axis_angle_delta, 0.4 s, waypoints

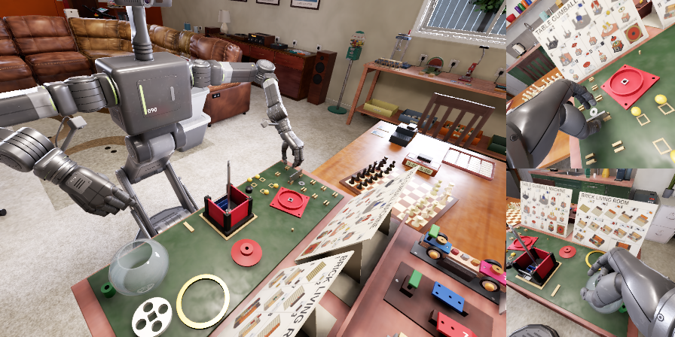R 412 -292 241, -4 55 -84, 100 8 1, 14, tips 15 26 124, 15 68 126, 6 43 74, -10 41 66, -21 39 59. L 489 329 104, 14 -12 -98, -99 0 -14, 29, tips 15 -25 124, 23 -68 126, 6 -69 126, -10 -40 66, -21 -39 59. Base. Camera 918 -409 680, -53 61 -59, 72 69 7

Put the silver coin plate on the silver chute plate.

right position: 0.0 0.0 0.0; rotation: 0.21 0.98 0.02 0.1; gripper: 1.5; thumb: 0.0 0.0 0.0; index: 0.0 0.0 0.0; middle: 0.0 0.0 0.0; ring: 0.0 0.0 0.0; little: 0.0 0.1 -0.1
left position: 1.9 4.1 -3.1; rotation: -0.74 -0.64 -0.22 1.6; thumb: 0.0 0.0 0.0; middle: 0.0 0.0 0.0; ring: 0.0 0.0 0.0; little: 0.0 0.0 -0.1
base: 0.0 0.0 0.0
